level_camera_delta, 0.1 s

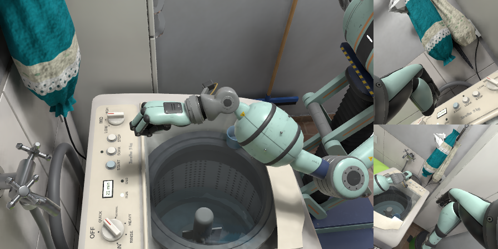R 283 310 830, 0 100 0, -99 0 -11, 96, tips 15 -12 123, 21 106 124, 4 106 125, -13 107 122. L -97 629 509, -56 82 -9, 81 57 11, 0, tips 21 -44 80, 18 -47 124, 6 -44 74, -10 -40 66. Camera 1754, 2 76 65, 100 -2 0

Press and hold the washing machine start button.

R500500500500500500500 L508495501500500499500t500500500i500499500m500500501r500500500
